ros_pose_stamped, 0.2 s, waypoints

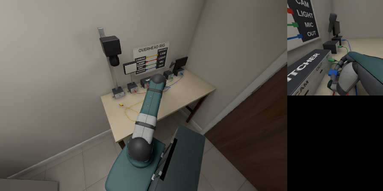R 281 -734 900, 64 -37 -68, -51 -86 0, 7, tips 18 31 107, 18 61 109, 6 46 63. Base. Head -59 47. Camera -19 105 1629, 36 -59 -73, -86 -52 0
pose: {position: {x: 0.2806, y: -0.7341, z: 0.8997}, orientation: {x: 0.884, y: -0.240, z: 0.388, w: 0.105}}
gripper: {position: 0.0074}
thumb: {thumb_x: 0.0183, thumb_y: 0.0311, thumb_z: 0.1071}
index: {index_x: 0.0178, index_y: 0.0614, index_z: 0.1085}
middle: {middle_x: 0.0063, middle_y: 0.0455, middle_z: 0.0626}
base: {forward: 0.0000, left: 0.0000, turn_left: 0.000}
head: {pan: -1.027, tilt: 0.814}

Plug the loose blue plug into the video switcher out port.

pose: {position: {x: 0.2915, y: -0.7405, z: 0.8955}, orientation: {x: 0.886, y: -0.233, z: 0.386, w: 0.105}}
gripper: {position: 0.0000}
thumb: {thumb_x: 0.0187, thumb_y: 0.0414, thumb_z: 0.1021}
index: {index_x: 0.0193, index_y: 0.0514, index_z: 0.1035}
middle: {middle_x: 0.0063, middle_y: 0.0455, middle_z: 0.0627}
